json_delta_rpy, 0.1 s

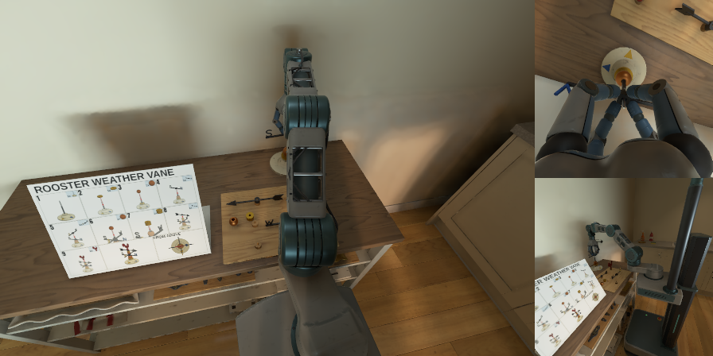R 705 -103 178, -1 0 -100, 46 89 0, 22, tips 0 -21 156, 20 0 156, 0 20 157, -20 0 157. Base. Head -13 48. Camera 17 146 723, 65 -15 -75, -23 -97 0

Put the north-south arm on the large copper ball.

{"arm": {"position": {"x": -0.2, "y": -0.1, "z": -10.1}, "grip": 0.05}}
